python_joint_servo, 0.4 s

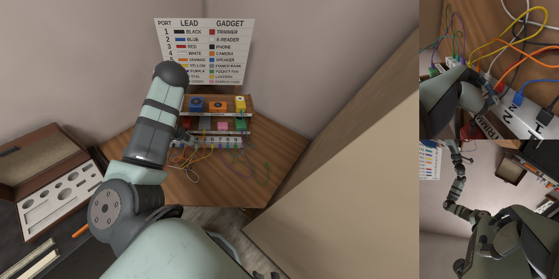R joints -15 49 120 112 18 -69 31, 151 -52 982, 33 26 91, -35 93 -14, 14, tips 15 21 91, 14 58 92, 6 36 62, -9 34 55. L joints 116 23 -42 108 -50 12 -110, 404 451 869, 25 49 -84, -45 82 34, 0, tips 16 -34 90, 16 -42 92, 5 -37 54, -8 -35 49. Torso joints 783. Base. Head 39 52. Camera 111 49 1510, 48 39 -79, 64 -77 0
right.servo_j([-0.253, 0.852, 2.098, 1.949, 0.311, -1.211, 0.541])
right.gripper.move(0.014)
right.move_thumb(0.015, 0.021, 0.091)
right.move_index(0.014, 0.058, 0.092)
right.move_middle(0.006, 0.036, 0.062)
right.move_ring(-0.009, 0.034, 0.055)
left.servo_j([2.022, 0.405, -0.731, 1.887, -0.875, 0.209, -1.920])
left.gripper.move(0.000)
left.move_thumb(0.016, -0.034, 0.090)
left.move_index(0.016, -0.042, 0.092)
left.move_middle(0.005, -0.037, 0.054)
left.move_ring(-0.008, -0.035, 0.049)
torso.move(0.783)
base.move(0.000, 0.000, 0.000)
head.move(0.688, 0.901)

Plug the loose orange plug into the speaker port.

right.servo_j([-0.253, 0.852, 2.099, 1.950, 0.311, -1.210, 0.541])
right.move_thumb(0.015, 0.020, 0.091)
right.move_index(0.014, 0.057, 0.092)
right.move_middle(0.006, 0.037, 0.062)
right.move_ring(-0.009, 0.034, 0.054)
left.servo_j([2.142, 0.322, -0.787, 1.997, -0.879, 0.175, -1.910])
left.move_thumb(0.016, -0.043, 0.085)
left.move_index(0.019, -0.034, 0.086)
left.move_middle(0.005, -0.038, 0.053)
left.move_ring(-0.008, -0.036, 0.047)
